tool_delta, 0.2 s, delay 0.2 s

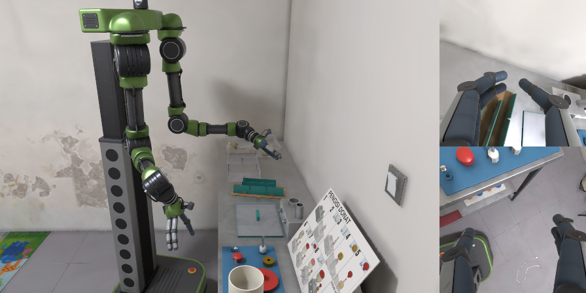R -144 755 1041, 25 91 -34, -37 -24 -90, 126, tips 0 -75 146, 12 74 147, -12 74 147. L 291 670 1618, 77 61 -18, 5 -34 -94, 19, tips 0 19 146, 12 -18 147, -12 -18 147. Base. Camera 1672, 0 36 93, 100 1 0

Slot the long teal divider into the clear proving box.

R500500500i500500500m500500500 L457506503512477516501t500500500i500500500m500500500 B500500500
